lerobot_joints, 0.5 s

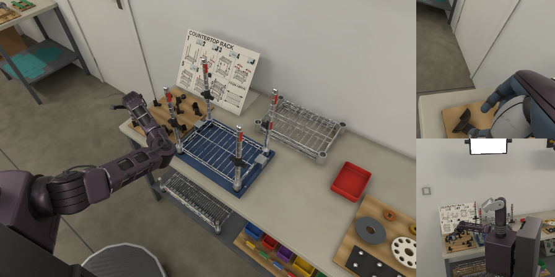R joints 50 49 -43 89 53 -66 37, 593 -254 81, 1 21 -98, 100 -9 -1, 14, tips 12 21 104, 12 58 105, 6 37 62, -8 34 56, -18 33 50. Torso joints 583. Base. Camera -331 -496 934, 64 -6 -76, -17 -98 -6
{"j1.pos": 50.1, "j2.pos": 49.0, "j3.pos": -43.2, "j4.pos": 88.6, "j5.pos": 53.4, "j6.pos": -65.9, "j7.pos": 36.7, "grip.pos": 17, "thumb_x.pos": 12.5, "thumb_y.pos": 21.0, "thumb_z.pos": 104.4, "index_x.pos": 12.5, "index_y.pos": 57.8, "index_z.pos": 105.2, "middle_x.pos": 5.5, "middle_y.pos": 36.8, "middle_z.pos": 62.2, "ring_x.pos": -8.0, "ring_y.pos": 33.5, "ring_z.pos": 55.7, "little_x.pos": -17.8, "little_y.pos": 32.9, "little_z.pos": 50.2, "t1.pos": 582.7, "forward.pos": 0.0, "left.pos": 0.0, "turn_left.pos": 0.0}

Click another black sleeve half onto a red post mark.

{"j1.pos": 50.1, "j2.pos": 47.5, "j3.pos": -43.7, "j4.pos": 85.4, "j5.pos": 53.0, "j6.pos": -63.5, "j7.pos": 34.8, "grip.pos": 18, "thumb_x.pos": 12.2, "thumb_y.pos": 21.6, "thumb_z.pos": 104.4, "index_x.pos": 12.3, "index_y.pos": 57.5, "index_z.pos": 105.2, "middle_x.pos": 5.2, "middle_y.pos": 37.0, "middle_z.pos": 61.7, "ring_x.pos": -8.0, "ring_y.pos": 33.5, "ring_z.pos": 55.8, "little_x.pos": -17.7, "little_y.pos": 32.9, "little_z.pos": 50.3, "t1.pos": 582.6, "forward.pos": 0.0, "left.pos": 0.0, "turn_left.pos": 0.0}
